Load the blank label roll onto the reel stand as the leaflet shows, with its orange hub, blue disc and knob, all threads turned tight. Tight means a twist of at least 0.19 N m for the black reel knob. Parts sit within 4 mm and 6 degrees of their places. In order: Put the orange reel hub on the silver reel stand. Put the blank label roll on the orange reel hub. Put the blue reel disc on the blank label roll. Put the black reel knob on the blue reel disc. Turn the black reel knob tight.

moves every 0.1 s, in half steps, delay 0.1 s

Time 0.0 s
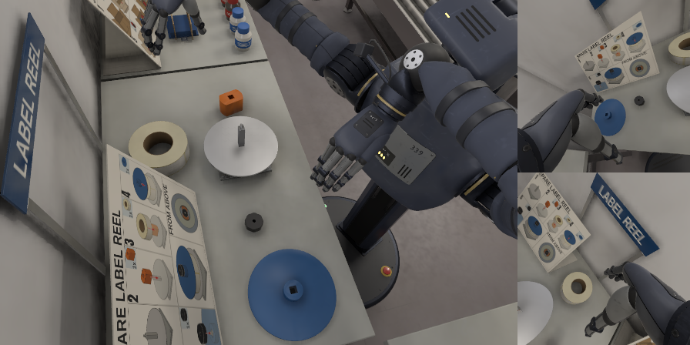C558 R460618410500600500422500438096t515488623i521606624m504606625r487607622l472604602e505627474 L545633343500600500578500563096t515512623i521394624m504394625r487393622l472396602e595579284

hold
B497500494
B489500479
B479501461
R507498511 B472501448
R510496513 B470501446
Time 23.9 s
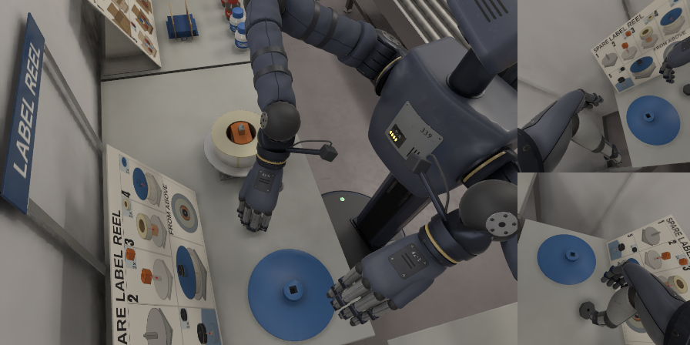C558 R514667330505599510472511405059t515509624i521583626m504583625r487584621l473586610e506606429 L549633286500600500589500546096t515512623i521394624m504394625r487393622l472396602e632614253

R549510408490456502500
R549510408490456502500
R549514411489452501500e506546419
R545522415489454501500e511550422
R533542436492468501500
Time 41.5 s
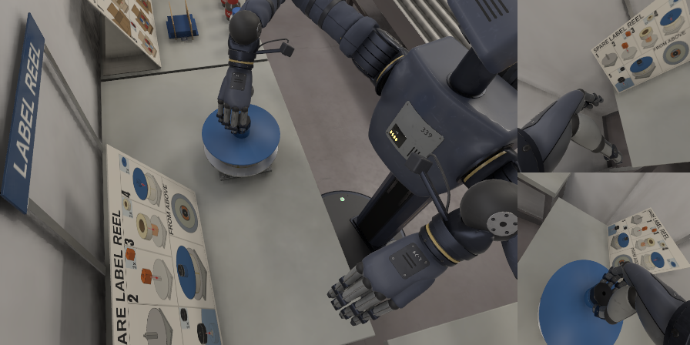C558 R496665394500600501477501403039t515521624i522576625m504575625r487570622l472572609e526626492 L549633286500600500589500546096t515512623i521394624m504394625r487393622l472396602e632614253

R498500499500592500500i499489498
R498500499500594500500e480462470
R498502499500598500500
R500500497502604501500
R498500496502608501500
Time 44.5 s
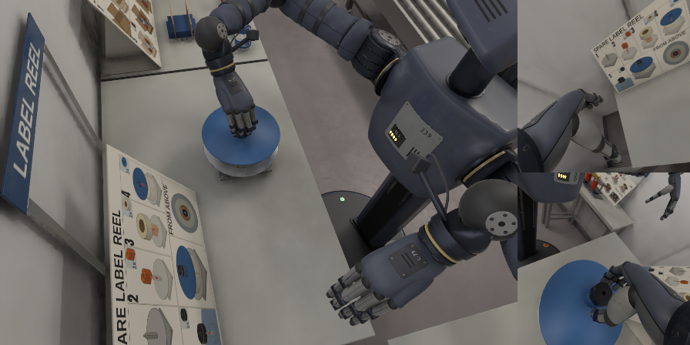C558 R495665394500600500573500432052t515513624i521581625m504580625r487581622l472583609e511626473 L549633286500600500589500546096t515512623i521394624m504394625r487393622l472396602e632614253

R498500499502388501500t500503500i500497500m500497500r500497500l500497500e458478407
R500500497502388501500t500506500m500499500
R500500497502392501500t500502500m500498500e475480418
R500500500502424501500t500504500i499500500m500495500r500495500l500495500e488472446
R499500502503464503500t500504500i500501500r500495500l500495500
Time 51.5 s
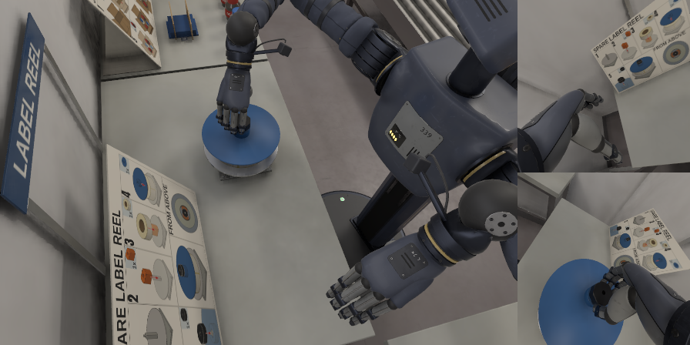C558 R495666394500600501480501402039t515522624i521577625m503574625r487569622l473571609e526627492 L549633286500600500589500546096t515512623i521394624m504394625r487393622l472396602e632614253

R504498498499592502500
R503498497499594502500
R504498495500598500500t503519496i500489499
R502498494502604501500t503520495e454434427
R500498494500608503500m501492498
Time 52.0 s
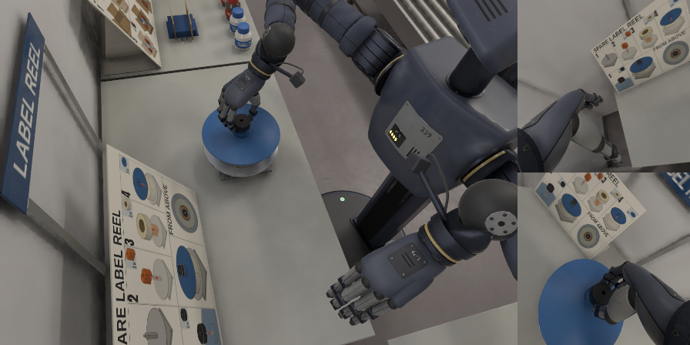C558 R496666394501600500413501451039t515521624i521577625m503574625r487569622l473571609e523621487 L549633287500600500589500546096t515512623i521394624m504394625r487393622l472396602e632614253

R500498494500610503500t503519495e454428393
R500498494502588501500t501510498i500495499m500496499
R498498496502546501500t501500500i499500500m499500500
Rt501499500i500502500m500501500r500502500l500502500
Rt502498500i500503500m500503500r500503500l500503500
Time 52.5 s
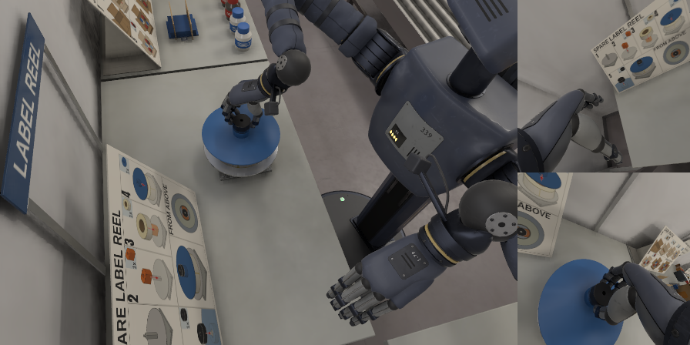C558 R496666394501600500404500528040t513520624i521577626m503575626r487569622l473571609e514607467 L549633286500600500589500546096t515512623i521394624m504394625r487393622l472396602e632614253

Rt502497500i500504500m500504500r500505500l500505500
R500500497t501494500i500504500m500505500r500509500l500509500
Rt501495500i500501500r500509500l500508500
Rm501501500r500506500l500506500
R500500503500494500500t500499500
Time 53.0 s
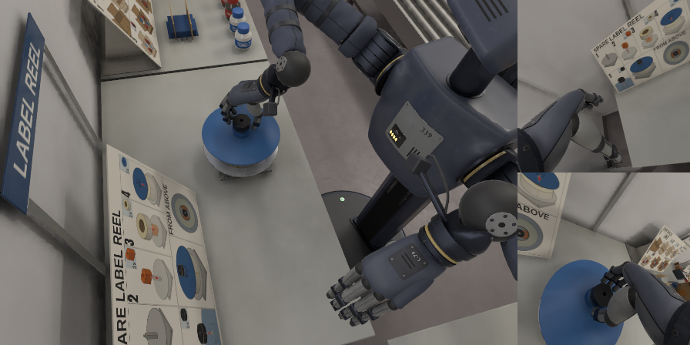C558 R496666393500600500404500528052t515514624i521581626m503580626r487579622l472580609e514607466 L549633286500600500589500546096t515512623i521394624m504394625r487393622l472396602e632614253

R500500503500456500500
R502500501500414500500e534544587
R502500504500394500500
R500500506498392499500
R500500503497396500500
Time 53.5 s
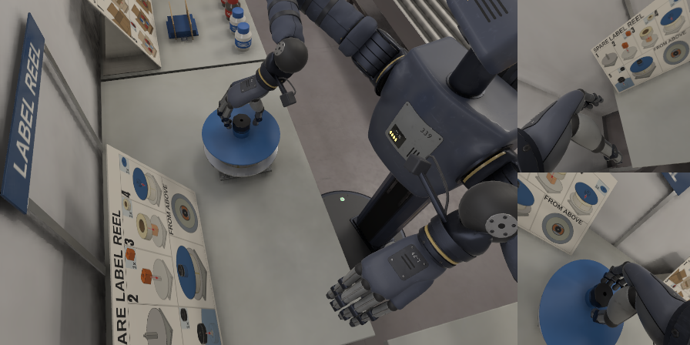C558 R496666394501600501403501478053t515513624i521581626m504580626r487581622l472583609e519615480 L549633286500600500589500546096t515512623i521394624m504394625r487393622l472396602e632614253

R497498500497402500500
R497498500499406502500
R497498500497408500500e513518516
R499500502498408499500
R497498500498408499500
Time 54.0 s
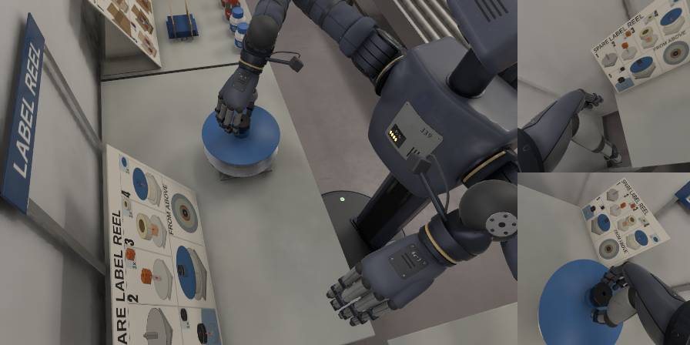C558 R496666394500600501457501410053t515513624i521581626m504580626r487581622l472583609e527627492 L549633286500600500589500546096t515512623i521394624m504394625r487393622l472396602e632614253

R498500499498408499500e468510470
R498500499500402500500
R497502500500394500500
R498500499498390499500
R498500499498388499500
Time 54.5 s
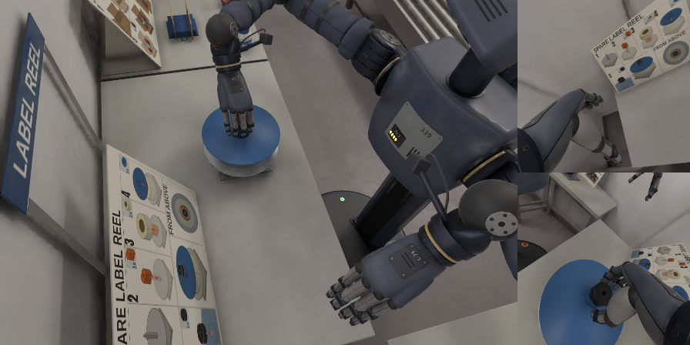C558 R495666394500600501543501410053t515513624i521581626m504580626r487581622l472583609e518627483 L549633286500600500589500546096t515512623i521394624m504394625r487393622l472396602e632614253

R498500499500386500500e450486413
R500500497502386501500t500501500i500499500m500499500r500499500e457476409
R500500497502388501500t500503500r500497500l500497500
R501500498502388501500t501511499i500495499m500497499r500494500l500494500e472484416
R500500500502414501500t500505500i500495500m500494500l500496500e483476436
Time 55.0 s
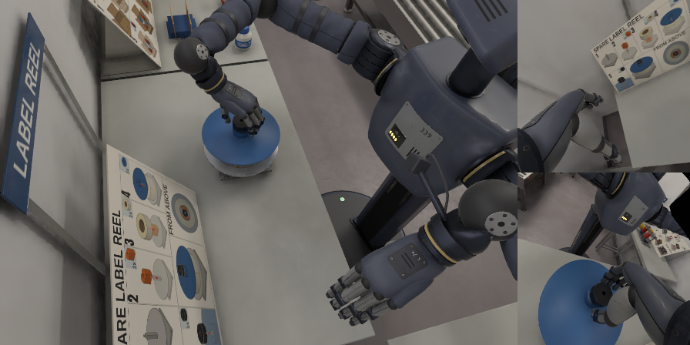C558 R495666394500600499600500491051t515514624i521580626m504579626r487580622l472582609e506624461 L549633286500600500589500546096t515512623i521394624m504394625r487393622l472396602e632614253

R499498502503454503500t500504500i500495500m500495500r500495500l500496500
Rt499497500i500501500m500495500r500496500l500496500e500482487
R499500502502502501500t500507499i500496499m500498499l500496500
R497500503500534500500t502523495i500488498m500495498r500498500e507490519
R497502503500576500500t503535489i500481496m501491497
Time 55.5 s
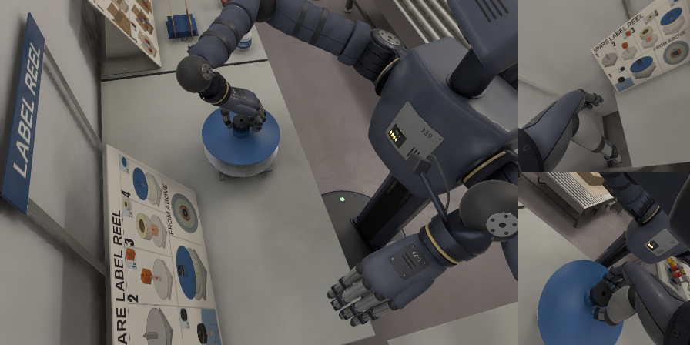C558 R496666394500600500595500531042t515518624i521577625m504574626r487572622l472575609e504620453 L549633286500600500589500546096t515512623i521394624m504394625r487393622l472396602e632614253

R500500503500604500500t504534489i499480496m501489497
R502500504500612500500i499479495m501487496r500498500l500498500
R502500504500614500500t504530491i499480496m500488497e543512591
R503500503500614500500t504527492i499482496m500489497
R503500503500614500500t504524493i499485497m500490497
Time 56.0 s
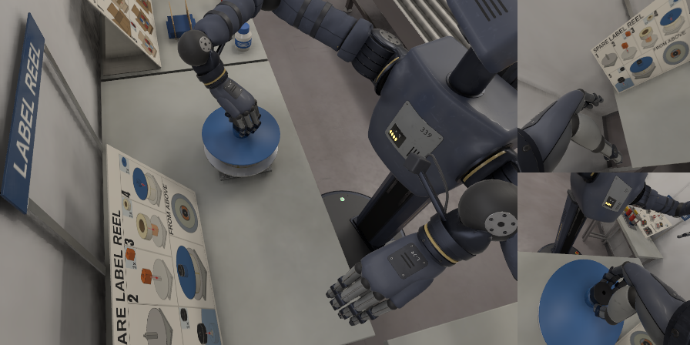C558 R495666394500600501585500447038t514522624i521576625m504575625r487570622l472572609e511622471 L549633286500600500589500546096t515512623i521394624m504394625r487393622l472396602e632614253

R503500503499614502500t504521495i499487498m500492498e559512582
R504500501499608502500t503518495i499488498
R503500500499600502500t503516496m501493498
R503500500500596500500t502515497i500489499m501493499
R504500498499594502500t502517496i500488498
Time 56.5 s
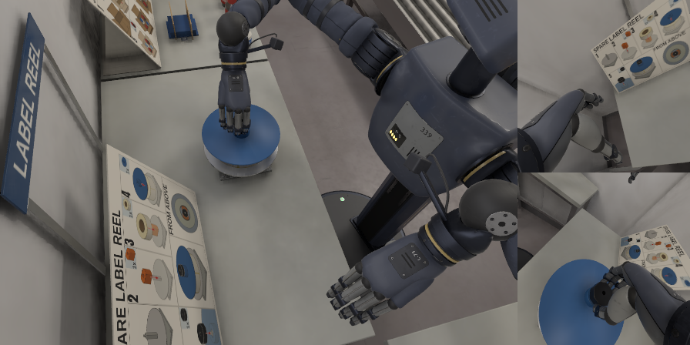C558 R496666394500600501502501400039t515521624i521577625m503575625r487570622l472572609e524626490 L549633286500600500589500546096t515512623i521394624m504394625r487393622l472396602e632614253

R504500498499592502500t502520495i500487498m500493498
R504500498500592500500t503520496i499488498e498480493
R503500497500592500500t504519496
R503500497502596501500
R503500497502602501500e459438434
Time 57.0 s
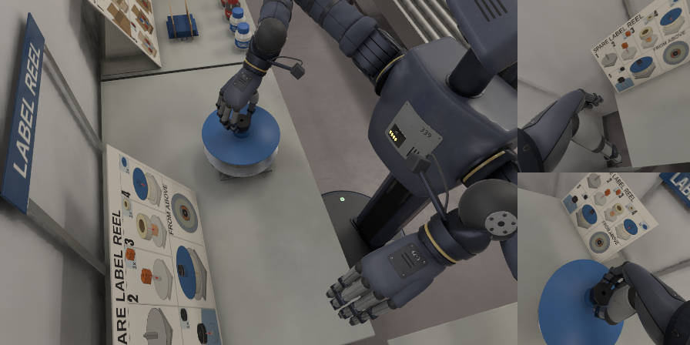C558 R496666394501600500426501432039t515521624i521576625m503574625r487570622l472572609e526623491 L549633286500600500589500546096t515512623i521394624m504394625r487393622l472396602e632614253

R501500496502606501500
R501500496502610501500e454422393
R501500496502600501500t502513498i500492499m501496499e466428395
R500500497502560501500t500503500i500498500m500499500
Rt500499500i500501500m500501500r500501500l500501500
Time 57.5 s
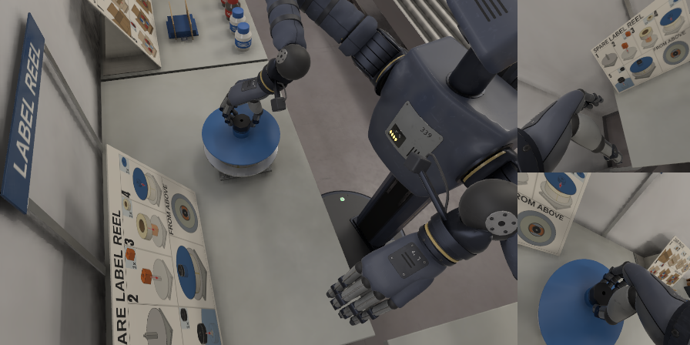C558 R496666394501600500402501520039t515521624i521576625m503574625r487570622l472572609e516606469 L549633286500600500589500546096t515512623i521394624m504394625r487393622l472396602e632614253

Rt502498500i500503500m500502500r500503500l500503500
Rt502497500i500504500m500503500r500504500l500504500
Rt501494500i500505500m500505500r500507500l500507500
Ri500502500m500503500r500509500l500508500
Ri500499500
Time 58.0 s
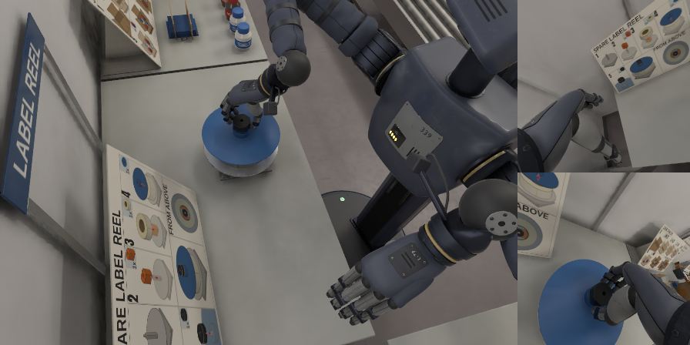C558 R496666394500600500404500528048t515516624i521581625m503579625r487574622l472577610e515605466 L549633286500600500589500546096t515512623i521394624m504394625r487393622l472396602e632614253

R500500500500476500500t500499500
R502500501500432500500i500499500m501500500
R502500504500402500500e538558600
R500500506499392502500
R500498503499394502500
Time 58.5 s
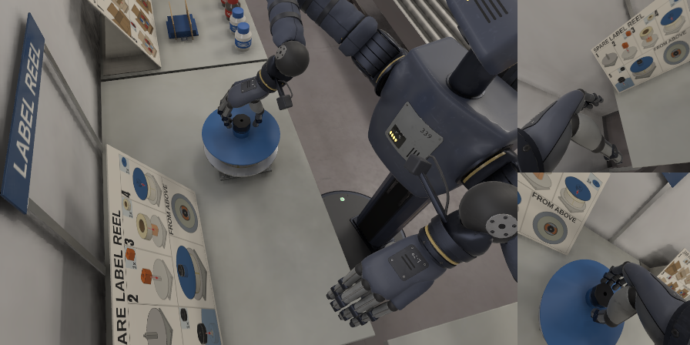C558 R496666394501600501401501487052t515513624i521580625m504580625r487581622l472583610e519611478 L549633286500600500589500546096t515512623i521394624m504394625r487393622l472396602e632614253

R499500502500400500500
R497500500498404499500e530540541
R497500500498408499500
R499498502497410500500
R499500502498408499500
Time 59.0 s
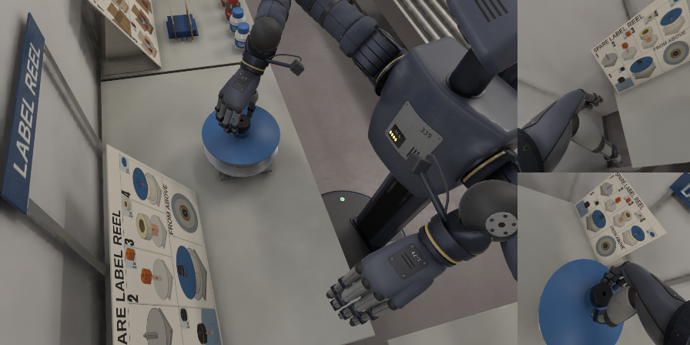C558 R496666394500600501450501414052t515513624i521580625m504580625r487581622l472583610e527624492 L549633286500600500589500546096t515512623i521394624m504394625r487393622l472396602e632614253

R497498500498406499500e472514477
R498500499498402499500
R498502499500394500500
R498500499500388500500
R498500499500388500500
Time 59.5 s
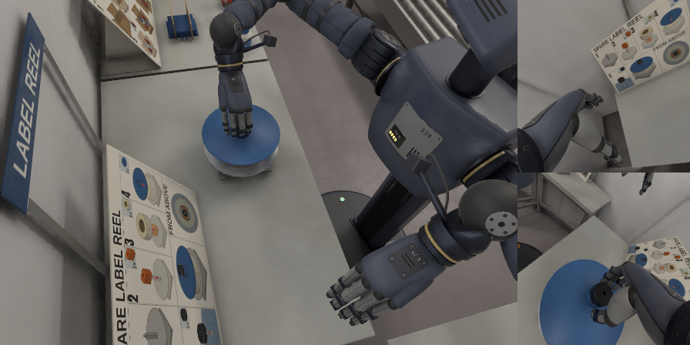C558 R496666394500600501536501407052t515513624i521580625m504580625r487581622l472583610e520626485 L549633286500600500589500546096t515512623i521394624m504394625r487393622l472396602e632614253

R498500499500388500500e447484414
R498500499500388500500
R500500497501386498500t500501500i500499500r500497500l500497500e461480410
R501502498503386500500t501508500i500496500m500498500
R498498499502400501500t500505500i500495500m500495500r500495500l500497500e478484427
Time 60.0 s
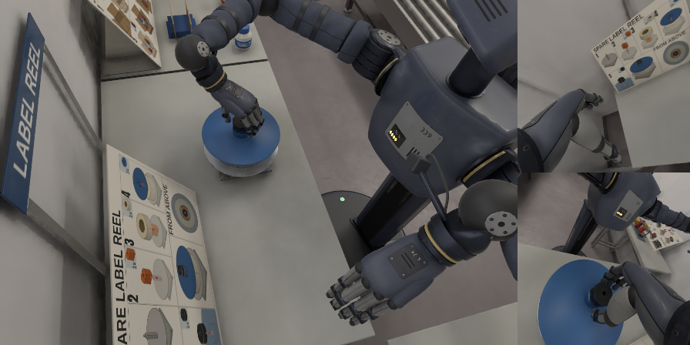C558 R495666394501600499599499483052t515513624i521580625m504580625r487581622l472582610e507623463 L549633286500600500589500546096t515512623i521394624m504394625r487393622l472396602e632614253

R500500500502438501500t500505500i500495500m500495500r500495500l500496500
R499498502503474503500t500499500i500499500m500495500r500495500
R499500504503496503500t500502500i500498500m500499500r500495500l500495500
R497500503502518501500t501517497i500491499m500496499
R499500502500560500500t503531491i500483496m500492497
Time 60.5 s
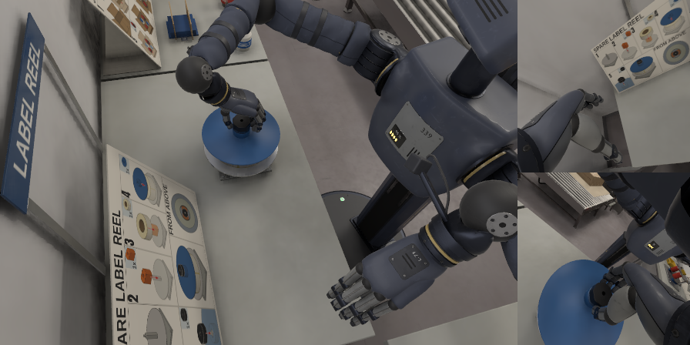C558 R496666394500600500595500531043t515518624i521577626m504575626r487573622l472576610e504621453 L549633286500600500589500546096t515512623i521394624m504394625r487393622l472396602e632614253

R499500502500596500500t504534489i499481496m500490497e523504569
R502500504500610500500t504531490i499480495m500489497r500499500l501498500
R502500504499612502500t503528492i499481496r500498500l501497500
R503500503499612502500t504525493i499483497m501490498e549510594
R503500503500614500500t504522494i499485497m501491498
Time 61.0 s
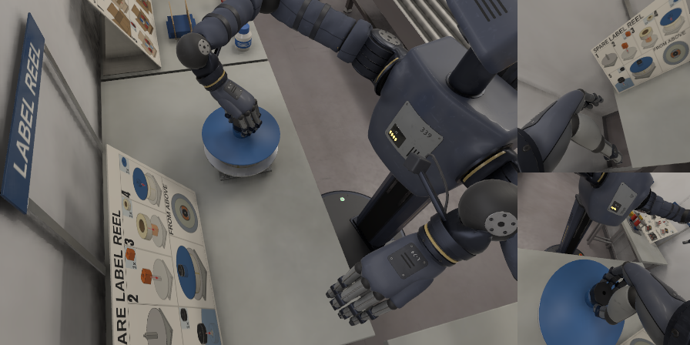C558 R495666394500600501589500454038t514522624i521576625m504575625r487570622l473572610e510624469 L549633286500600500589500546096t515512623i521394624m504394625r487393622l472396602e632614253

R503500503500614500500t503519496i499487498m500493499
R503500503499610502500t503516496i500489498
R503500500499604502500t502514497i500490498m500494498e550510558
R503500500500600500500t502513497
R503500500500596500500
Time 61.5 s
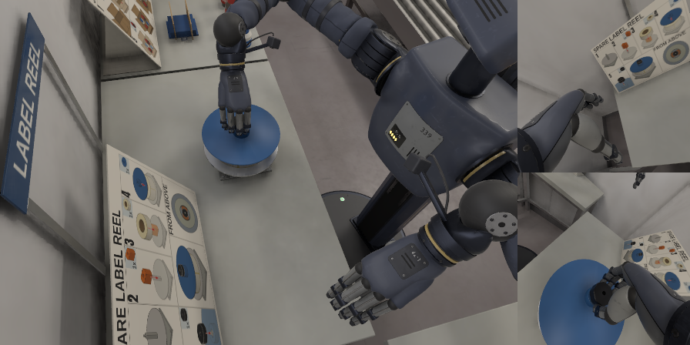C558 R496666394500600501508501400039t515521624i521576625m504575625r487569622l473571610e523627489 L549633286500600500589500546096t515512623i521394624m504394625r487393622l472396602e632614253

R503500500500592503500t503517496i499488498
R504498498500592503500t503520496i499487498m500493499
R504498498502592501500t503521495i499486498e487470481
R503498497502594501500
R503498497502600501500t504520495m501492498
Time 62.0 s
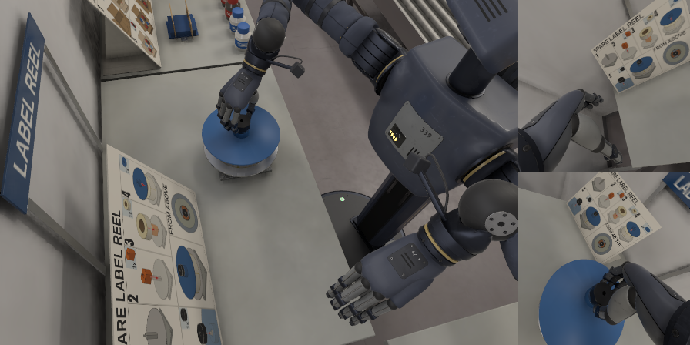C558 R496666394501600500430501429039t514521624i521576625m503575625r487569622l473571610e526625491 L549633286500600500589500546096t515512623i521394624m504394625r487393622l472396602e632614253

R501500496502606501500t504519496i500487498m501493498e452434420
R500500497502608501500t503518496
R500498497503606503500t503514497i499490498m500495499e455432392
R501498496503572503500t501506499i499496499m500498499
R500500497502530501500t499500500i500501500m500501500r500501500l500501500
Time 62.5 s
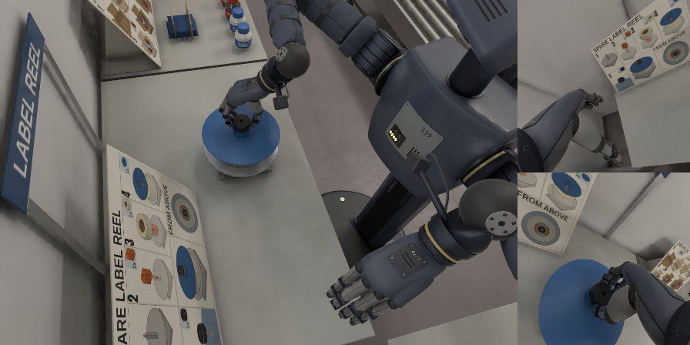C558 R496666394501600499401501516039t515521624i521576626m504574625r487569622l473571610e515610471 L549633286500600500589500546096t515512623i521394624m504394625r487393622l472396602e632614253

Rt501498500i500502500m500502500r500502500l500502500
Rt501497500i500503500m500503500r500504500l500504500
Rt501496500i500504500m500504500r500505500l500505500
Rt501495500i500504500r500510500l500509500
Ri500501500l500508500
